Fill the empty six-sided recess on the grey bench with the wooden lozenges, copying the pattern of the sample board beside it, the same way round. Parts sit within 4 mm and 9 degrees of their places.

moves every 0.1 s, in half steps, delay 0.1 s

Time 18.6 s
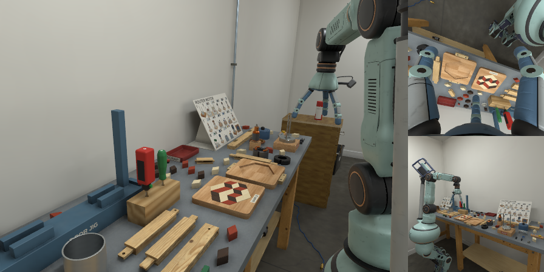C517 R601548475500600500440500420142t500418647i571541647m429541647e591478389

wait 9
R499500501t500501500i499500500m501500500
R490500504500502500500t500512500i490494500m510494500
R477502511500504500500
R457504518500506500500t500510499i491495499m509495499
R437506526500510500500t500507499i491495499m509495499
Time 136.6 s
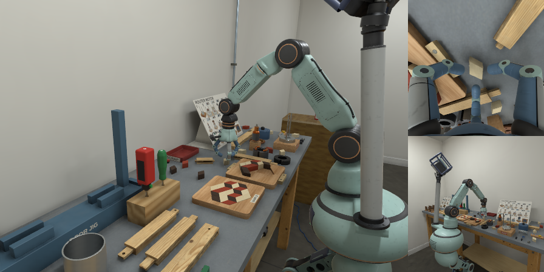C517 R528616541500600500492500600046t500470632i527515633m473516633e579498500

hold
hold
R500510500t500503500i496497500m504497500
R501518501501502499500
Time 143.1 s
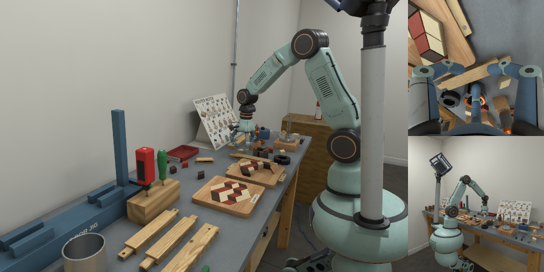C517 R548606553499600499488500599045t500469633i526515633m474515633e591491500

R504526601501496499500
R507532587501496499500
R508532570
R507528548
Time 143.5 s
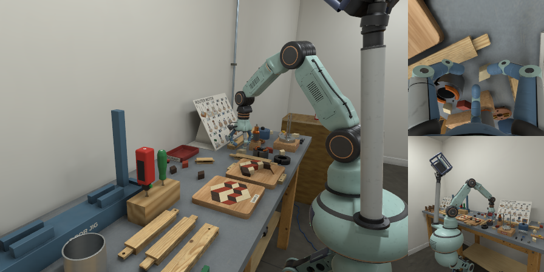C517 R549612572500600499486501599045t500469633i526515633m474515633e587500513

R505524531
R502516517
R500508508
hold
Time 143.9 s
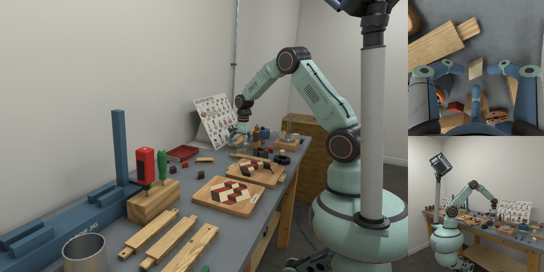C517 R549616577500600500486500599045t500469633i526515633m474515633e586504517

R500502500
hold
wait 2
R501510501t500503500i496498500m504497500
R503518503500502500500
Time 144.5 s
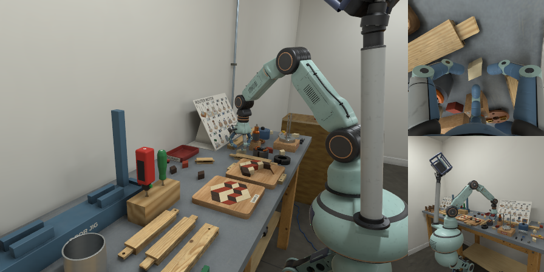C517 R550617577500600500486500599045t500469633i526515633m474515633e586504517

R501516501t500505500i496498500m504498500
Rt500505500i496498500m504498500
R500500500t500504500i496498500m504498500
Rt500503500i496498500m504498500
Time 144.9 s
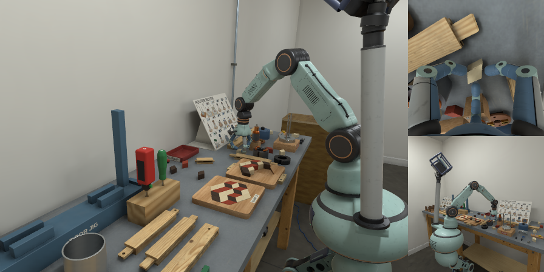C517 R550619577500600500486500599033t500475633i521512633m479512633e586505518

Rt500503500i496497500m504498500
Rt500503500i496497500m504498500
Rt500499499i499499499m501499499
Rt500501498i497498497m503498497
